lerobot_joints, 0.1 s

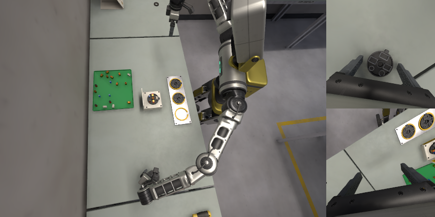R joints 122 55 -94 105 -66 106 -127, 392 -247 299, 0 0 -100, 0 100 0, 110. L joints 84 69 -108 43 -64 88 -149, 374 588 26, -15 -27 -95, -88 48 0, 96. Torso joints 419. Base. Camera 423 519 953, -6 -35 -93, -99 -12 10
{"right_j1.pos": 121.8, "right_j2.pos": 54.9, "right_j3.pos": -94.4, "right_j4.pos": 104.7, "right_j5.pos": -66.3, "right_j6.pos": 106.0, "right_j7.pos": -127.4, "right_grip.pos": 100, "left_j1.pos": 84.2, "left_j2.pos": 69.4, "left_j3.pos": -107.8, "left_j4.pos": 42.8, "left_j5.pos": -64.4, "left_j6.pos": 88.3, "left_j7.pos": -149.0, "left_grip.pos": 87, "t1.pos": 419.2, "forward.pos": 0.0, "left.pos": 0.0, "turn_left.pos": 0.0}

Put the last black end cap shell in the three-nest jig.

{"right_j1.pos": 121.8, "right_j2.pos": 54.9, "right_j3.pos": -94.4, "right_j4.pos": 104.7, "right_j5.pos": -66.3, "right_j6.pos": 106.0, "right_j7.pos": -127.4, "right_grip.pos": 100, "left_j1.pos": 83.4, "left_j2.pos": 69.4, "left_j3.pos": -107.8, "left_j4.pos": 43.1, "left_j5.pos": -64.0, "left_j6.pos": 87.5, "left_j7.pos": -149.0, "left_grip.pos": 87, "t1.pos": 419.2, "forward.pos": 0.0, "left.pos": 0.0, "turn_left.pos": 0.0}
